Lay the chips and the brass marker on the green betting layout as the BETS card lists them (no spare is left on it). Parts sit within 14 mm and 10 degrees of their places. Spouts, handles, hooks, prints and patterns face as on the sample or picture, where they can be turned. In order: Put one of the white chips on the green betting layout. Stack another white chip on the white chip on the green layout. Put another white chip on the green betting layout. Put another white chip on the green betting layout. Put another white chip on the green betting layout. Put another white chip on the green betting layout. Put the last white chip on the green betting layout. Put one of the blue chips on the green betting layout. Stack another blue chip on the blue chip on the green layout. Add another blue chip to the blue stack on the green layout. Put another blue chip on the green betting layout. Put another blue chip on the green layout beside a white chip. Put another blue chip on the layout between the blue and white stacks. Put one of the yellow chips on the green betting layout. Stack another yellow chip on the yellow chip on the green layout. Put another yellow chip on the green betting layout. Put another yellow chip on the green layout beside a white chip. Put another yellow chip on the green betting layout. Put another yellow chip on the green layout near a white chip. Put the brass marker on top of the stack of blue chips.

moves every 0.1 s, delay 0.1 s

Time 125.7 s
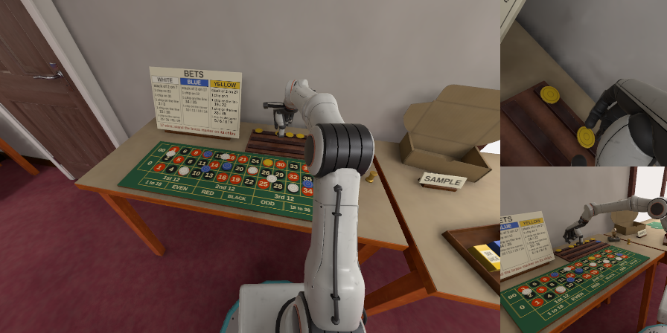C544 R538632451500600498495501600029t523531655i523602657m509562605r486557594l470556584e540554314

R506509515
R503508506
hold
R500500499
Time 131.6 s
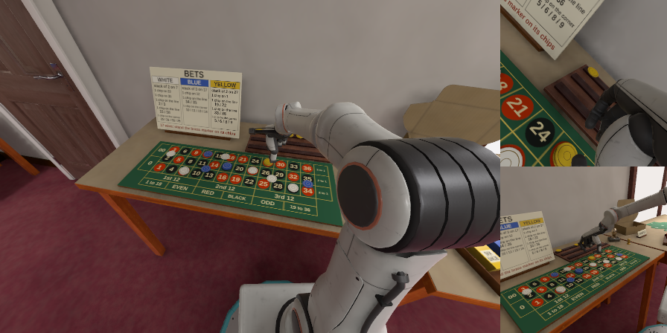C544 R525632408500600500495500600028t523532655i523601656m509562602r486558587l469555579e537535275

R526495539m500500502r500500503l501500503
R527498541r500500503
R527499542m500500501r500500503l501501502
R527499542r500500503l500501502
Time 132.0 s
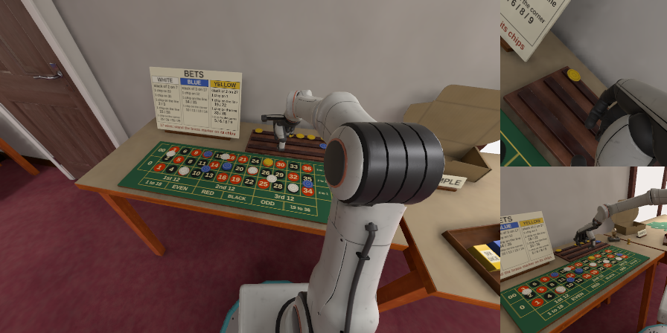C544 R536630425500600499495501600029t523531655i523601657m509562605r486558591l470555583e539539290

R527499542r500499502
R526500540
R525501538r500499501
R522504534
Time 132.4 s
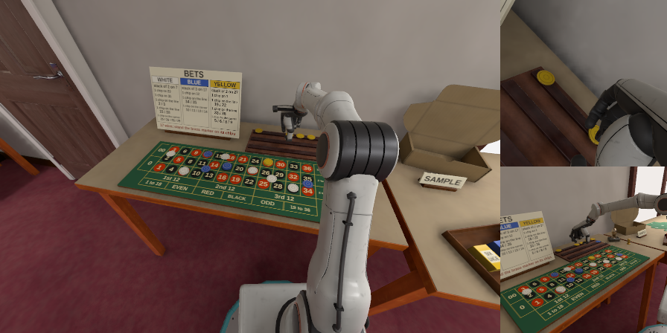C544 R547631443500600499495501600029t523531655i523601657m509562605r486557593l470555585e543548307

R518507528
R511509518
R505509508
R502506502
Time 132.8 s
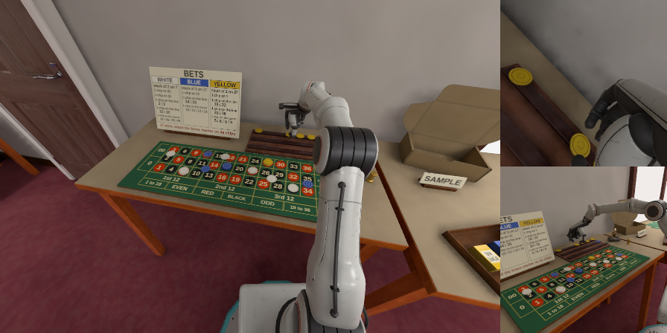C544 R554634454500600499495501600029t523531655i523601657m509562606r486557594l470555585e546558319

R501502500
hold
hold
R499504499
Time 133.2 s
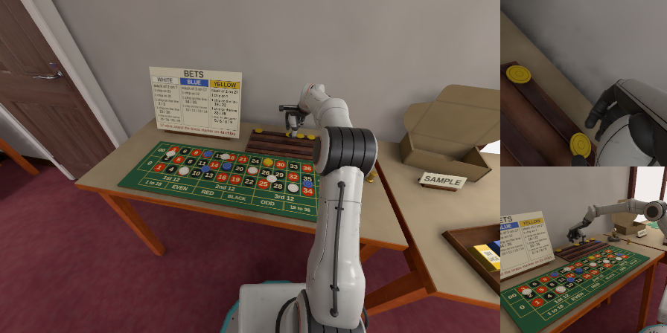C544 R554636454500600500495500600029t523531655i523601657m509562606r486557594l470555585e547558319

R499509499
R500510499
R500505499
R500502499
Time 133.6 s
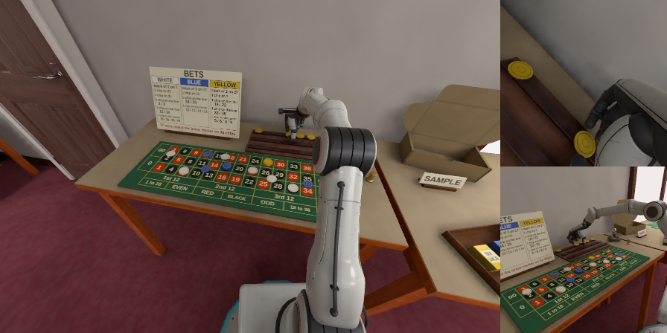C544 R554639454500600500495500600029t523531655i523601657m509562606r486557594l470555585e547559320

hold
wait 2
Rt501505499i501495499
Rt501511499i501489499
Rt500502499i500499499m500500499r500500499l500500499
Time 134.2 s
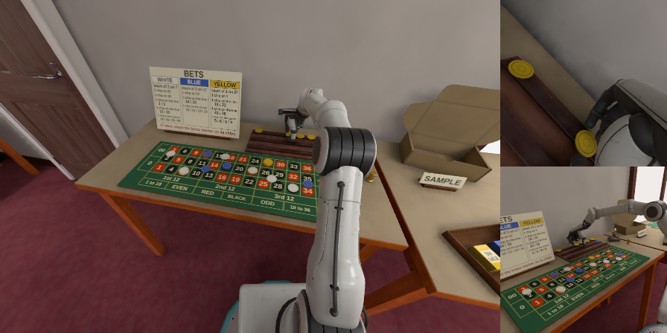C544 R554640454500600500495500600027t523532655i524600657m509562606r486557594l470555585e547559320

Rt500503499i500497499m500500496r500500496l501500496
Rt500502499m500499495
Rm500500495r500500496l501501496
Rt500502500i500498500m500500495r500500496l501501496
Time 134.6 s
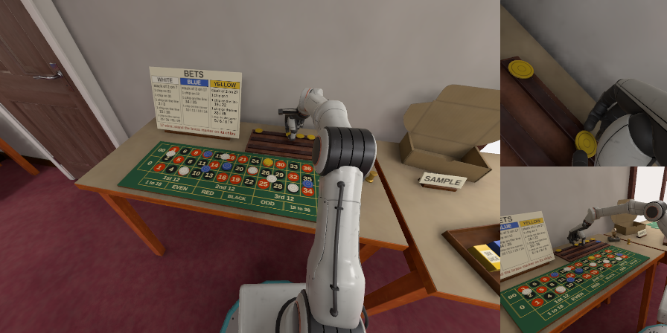C544 R554640454500600500495500600019t524538654i524595656m509562602r486557591l470556582e546559320

Rt500502500m500500496r500500496
R500498499i500497499m500500496r500501496l500501497
Rt501503499m500501496l500501497
R500497499r499502498
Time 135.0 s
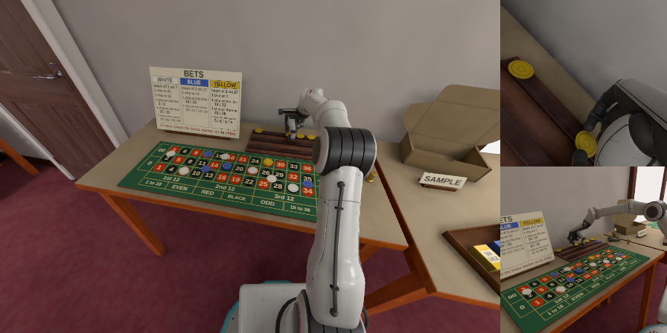C544 R554639454500600500495500600018t524539654i524594656m509561596r486557586l470557577e546559320

R500497499m500501498r499502498l500501499
R500494499
R499490498
R494486495r500501499
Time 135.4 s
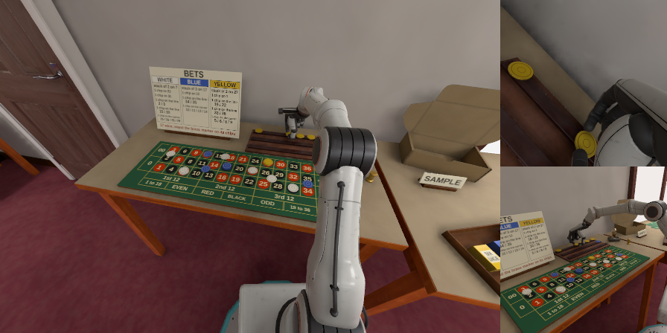C544 R554638454500600500495500600018t524539654i524594656m509563593r486559583l469558575e546558319

R486484491
R475484486
R464487481500499500500
R457492477
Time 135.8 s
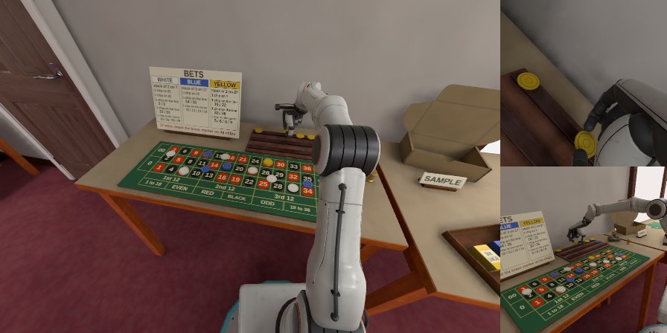C544 R548632451500600500495500600018t524539654i524594656m509563593r486560583l469558575e544554315

R453496475
R452498475499499500500
R452499476
R451500476499499500500
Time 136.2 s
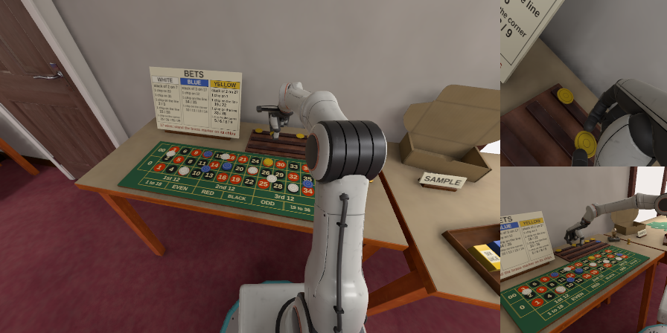C544 R528630441500600501494499600018t524539654i524594656m509563593r486560583l469558575e537547306

R451499476500499500500
R451499476
R450499477499498501500
R450499478
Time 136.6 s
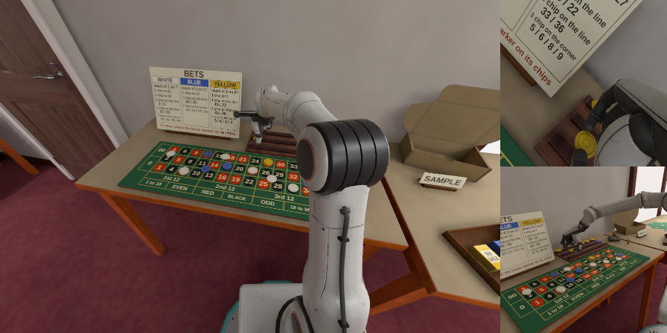C544 R507630431501600501493499600018t524539654i524594656m509563593r486560583l469558575e531543298

R450499478
R449499478500499500500
R450499478
R451500479
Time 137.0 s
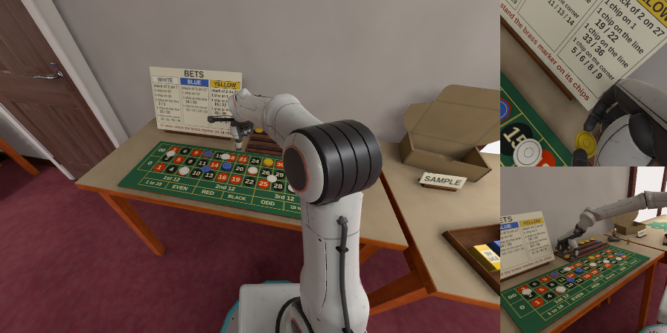C544 R484630422501600500491500600018t524539654i524594656m509563593r486560583l469558575e526542294

R450499480499499501500
R450499480499498501500
R449499480
R450499481500499501500
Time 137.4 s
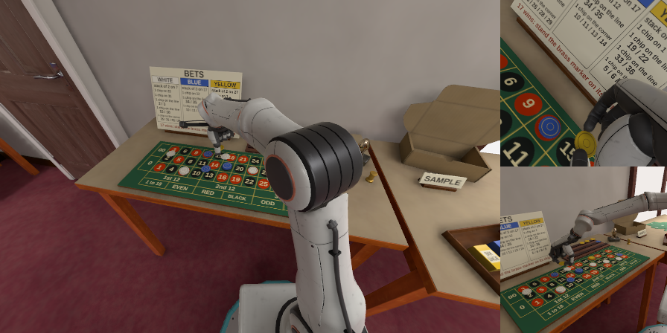C544 R462630414501600500490500600018t524539654i524594656m509563593r486560583l469558575e519542292

R449499481
R450499482500499501500
R450499482
R449499482t499503499i501497499
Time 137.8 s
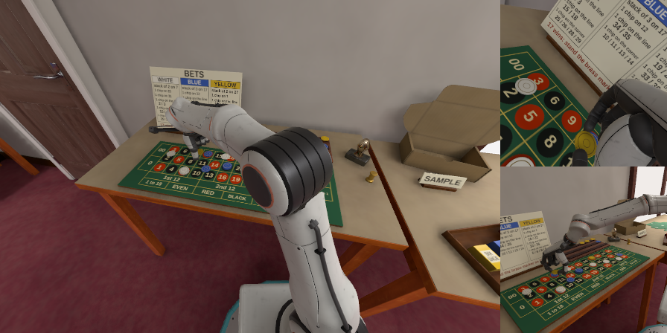C544 R440631406501600500489500599018t524539654i524594656m509563593r486560583l469558575e511545293

R449499483500499501500
R450500484500498501500
R452503485
R458507487
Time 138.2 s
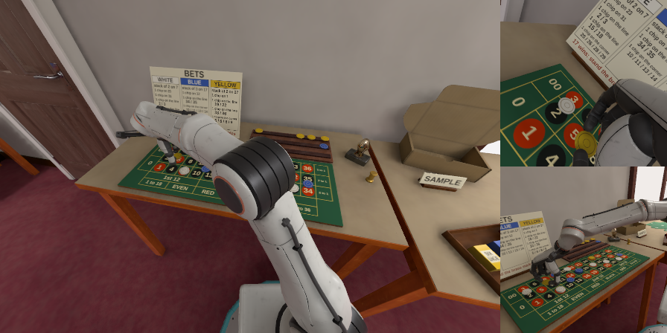C544 R418631399500600500488500599018t523539654i525594656m509563593r486560583l469558575e500551295

R466511489
R476513492500499501500
R486515496
R494513498
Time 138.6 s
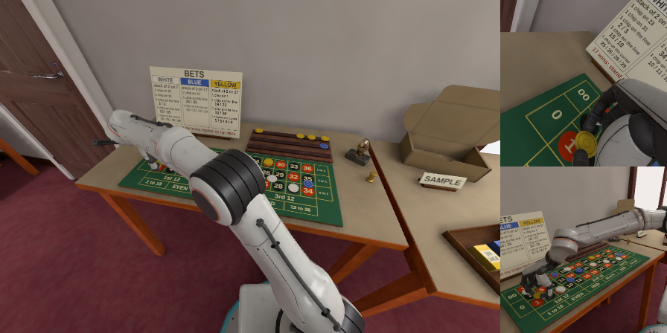C544 R402636395501600500487500599018t523539654i525594656m509563593r486560583l469558575e491558297

R499509499
R501504499
hold
hold
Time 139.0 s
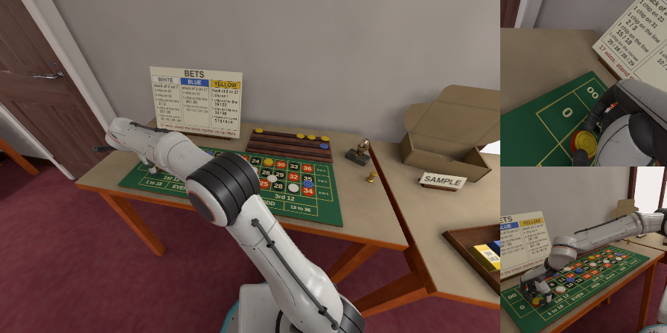C544 R400640395500600500487500599018t523539654i525594656m509563593r486560583l469558575e489560297

hold
hold
R502499499
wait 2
R501499500
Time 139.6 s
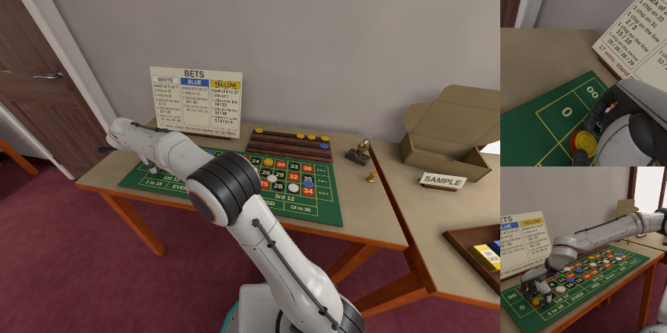C544 R400640395500600500487500599018t523539654i525594656m509563593r486560583l469558575e490559297

hold
hold
Rt500501500i500498500
R501499499t501500500i500499500
Rt500499500i500501500
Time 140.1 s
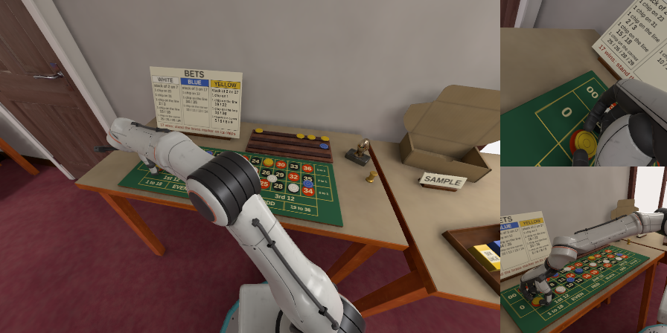C544 R400641395500600500487500599018t523539654i525594656m509563593r486560583l469558575e490559297

R501497499t500498500i500502500
R501493499t499497500i500503500
R503488499t499495500i499505500m500499503r500499502l500499502
R510482502t499495500i499505500m500499507r500500504l501498505
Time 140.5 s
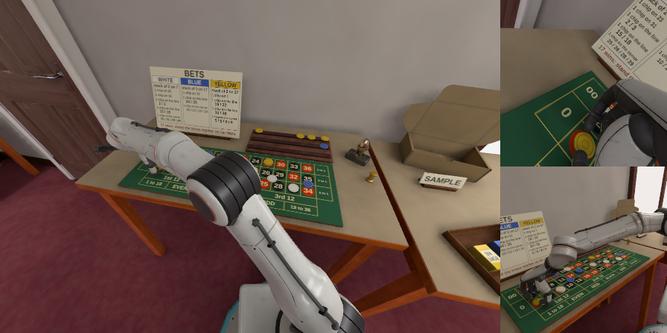C544 R400640395500600500487500599021t523537654i525596656m509563593r486560583l469558575e490559297

R519479506t500496501m500500508r500500505l501498505
R532481510i499502501m500500508r500500505l501499505
R542487513l501499504
R549492516m500500503r500500503l500500503
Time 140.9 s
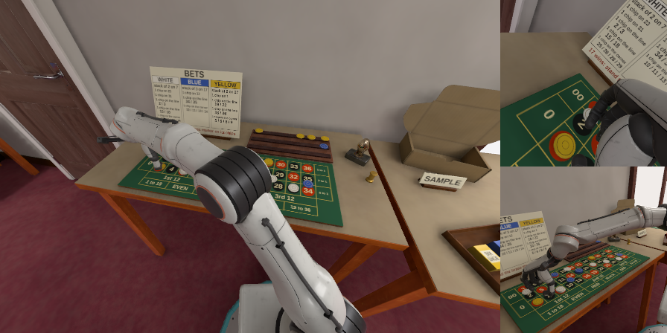C544 R408632397500600500487500599028t523532655i523601656m509562602r486559588l470556581e495555296

R551496517m500500502r500500503l500500502
R554498517500501499500r500499502
R552498517r500499502
R553499517r500499501
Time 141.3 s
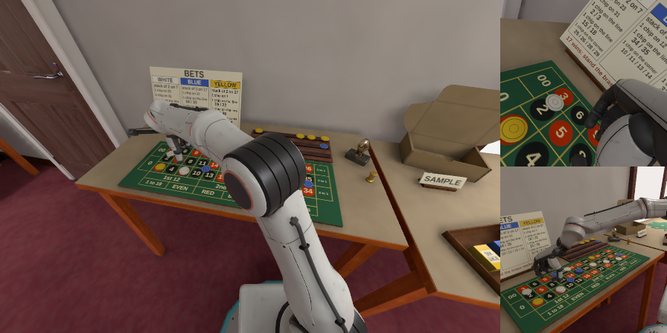C544 R430630405500600500487500599029t523532655i523601657m509562605r486559592l469556584e506548295

R554499517r500499501
R553499517
R553498517
R553499517
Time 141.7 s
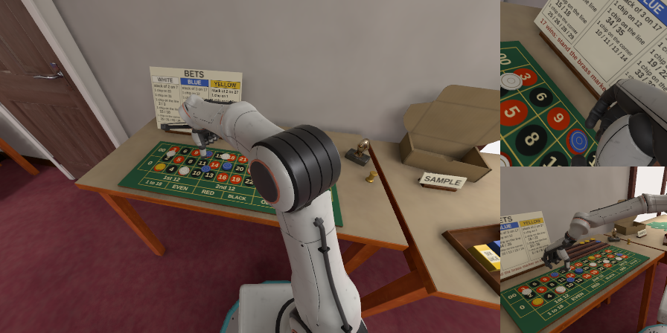C544 R452630412500600500487500599029t523532655i523601657m509562605r486557594l469556584e516544294

R553498517500501500500
R552499517
R553498518
R553499517501501499500
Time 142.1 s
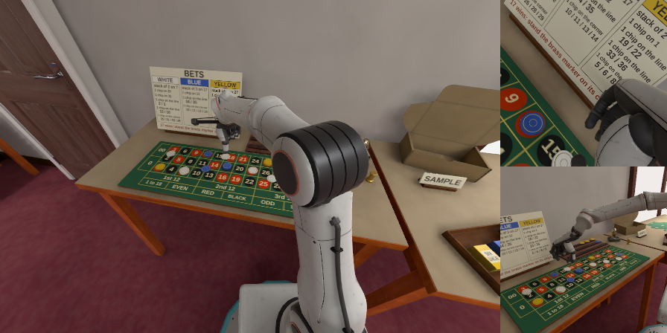C544 R475630420499600499488500599029t523532655i523601657m509562605r486557594l470556584e523542294

R554498517
R553499517
R553499518
R552499517
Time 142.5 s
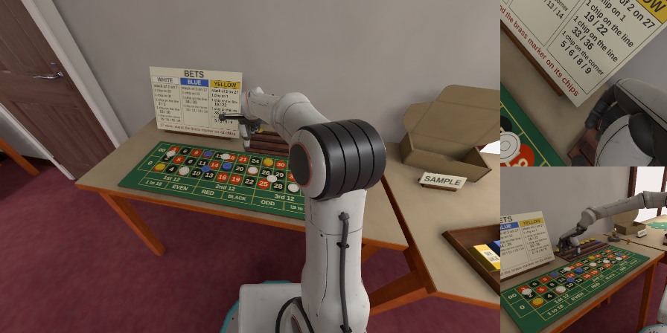C544 R498630428500600500488500599029t523532655i523601657m509562605r486557594l470556584e530542297

R553498517
R553499517500501499500
R552499517
R553499517
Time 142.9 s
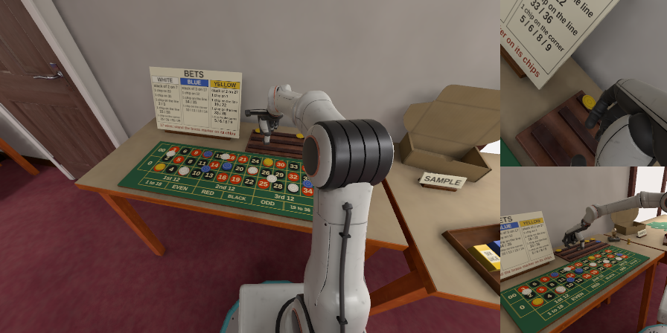C544 R521630435500600500489500599029t523532655i523601657m509562605r486557594l470556584e536545302

R553499517
R553499517
R552499517501501500500
R550500516
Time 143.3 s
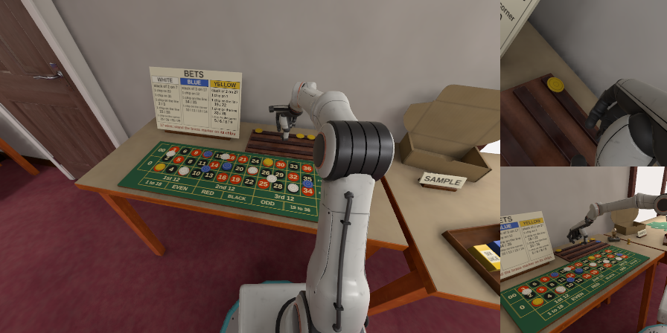C544 R543630443500600499489501599029t523532655i523601657m509562605r486557594l470556584e543549309

R547503515
R538506512
R529507509
R517509505
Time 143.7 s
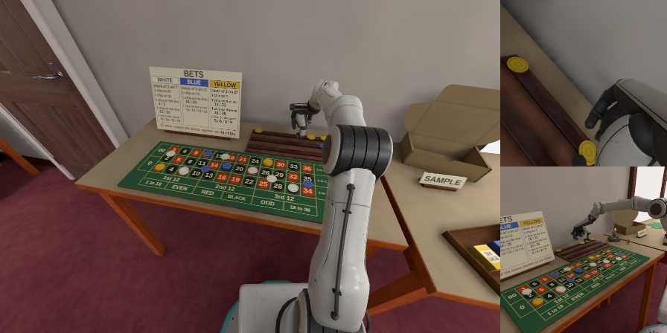C544 R563632449499600500489500599029t523532655i523601657m509562605r486557594l470556584e550556316

R507509502
R502505500
hold
R500499499
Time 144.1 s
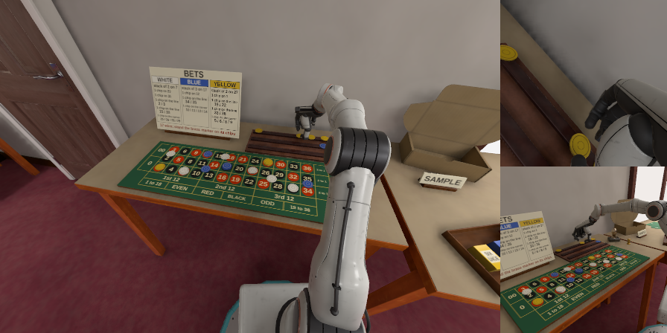C544 R568636451500600500489500599029t523532655i523601657m509562605r486557594l470556584e553559319

hold
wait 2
R499499499
R498499499
hold
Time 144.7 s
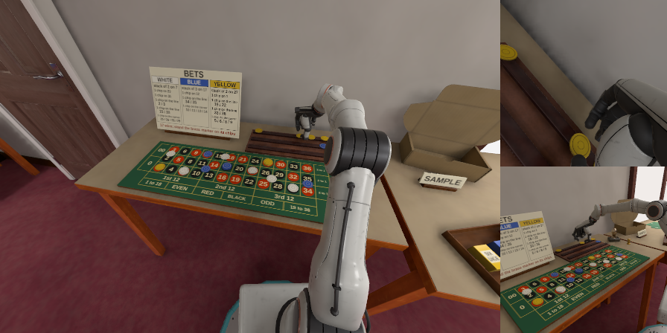C544 R568636451500600500490500599029t523532655i523601657m509562605r486557594l470556584e552559318

hold
hold
R501505499
R501510498
R501510498
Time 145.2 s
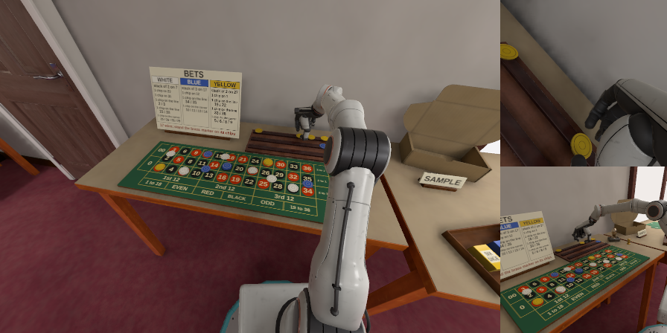C544 R568637451500600500490500599029t523532655i523601657m509562605r486557594l470556584e552559318

R500505499
hold
hold
hold
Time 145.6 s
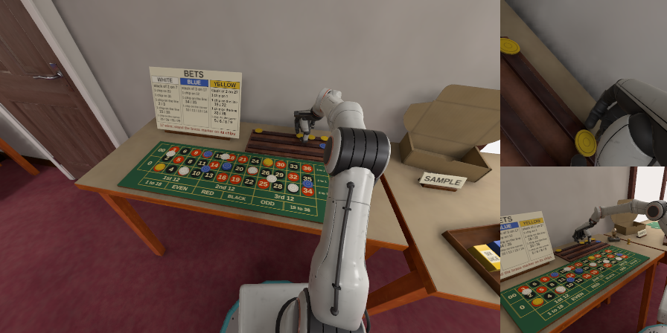C544 R568640451500600500490500599029t523532655i523601657m509562605r486557594l470556584e552559319

Rt500502499i500498499
Rt501508499i501492499
Rt500502500i500500499
Rt501504499i501497499m500500498r500500498l501500499
Rt500501500i500498500m499500500r500500501l501500501
Rt501504500i501496501m500500501r500500501
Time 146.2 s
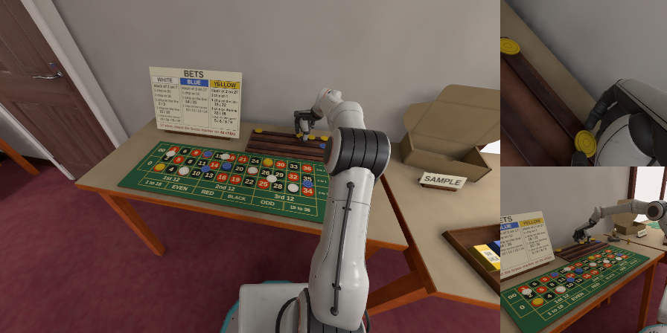C544 R568640451500600500490500599023t524536655i524598656m509562605r486557593l470556584e552559319

Rt500503500i500496500m500500501
Rt500504500i500495500
Rt500500499i500498499m500500499r500500499l500500499
Rt500501499i500497499m500500496r500500496l500500496
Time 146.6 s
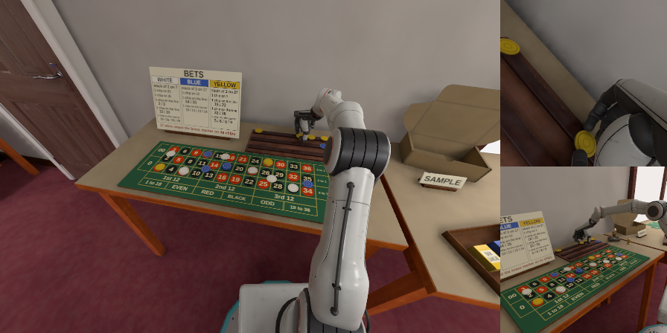C544 R568639451500600500490500599018t524539655i524594657m509562605r486557594l470556585e552559319

Rm500500495
R500499499t501504499i501497499m500500495r500500496l501501496
R500498499m500500495r500500496l501501496
R500497499m500500496r500500496
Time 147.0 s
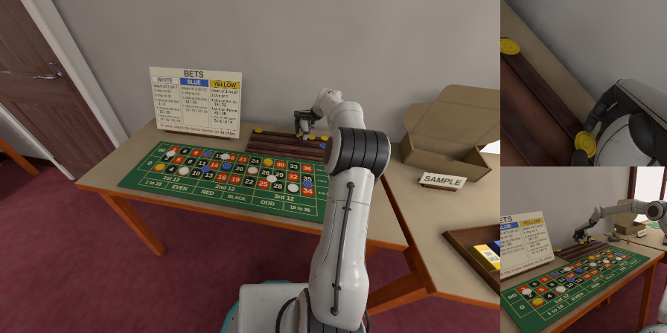C544 R568639451500600500490500599017t524539654i524593656m509562600r486557589l470556580e552559319

R500495499t500503499i500496499m500500496r500501496l500501497
R500492499m500501496r499501497l500501497
R498488497r499501497
R492484490
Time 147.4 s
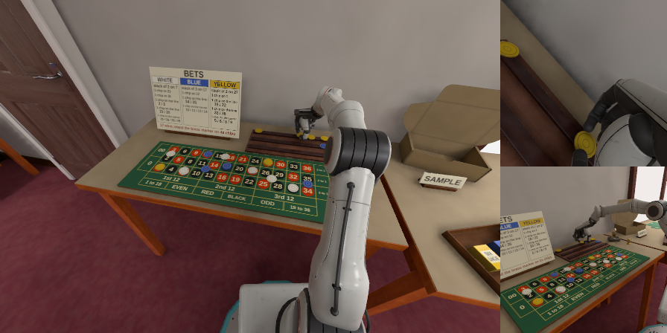C544 R568637451500600500490500599018t524539654i524593657m509562594r486558585l470558576e552559318

R484483483r500502498
R475485474
R468490467
R464494462
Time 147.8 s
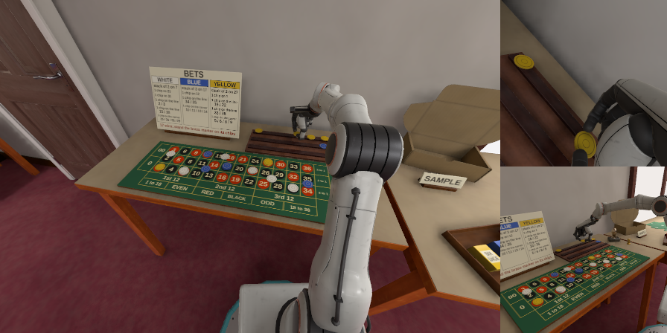C544 R559631443500600501490499599018t524539654i524593657m509563593r486559583l470558575e549551311

R463497461
R462499460
R461500459
R461500459
